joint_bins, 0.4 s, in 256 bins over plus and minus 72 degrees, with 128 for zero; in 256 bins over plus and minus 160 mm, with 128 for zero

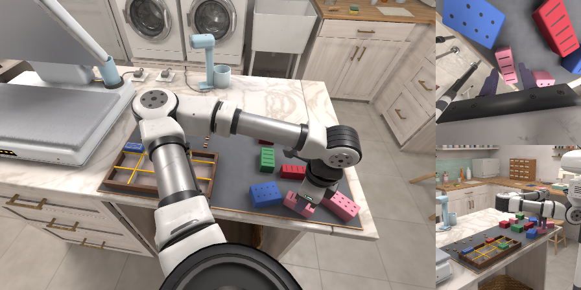R joints -36 95 89 135 86 87 18, 532 -180 935, 0 0 -100, 89 -45 0, 44. Torso joints 662. Base. Head 9 49. Camera 248 12 1451, 65 10 -75, 15 -99 0

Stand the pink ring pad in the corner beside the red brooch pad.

128 127 130 128 130 127 128 13 128 128 128 128 128 128
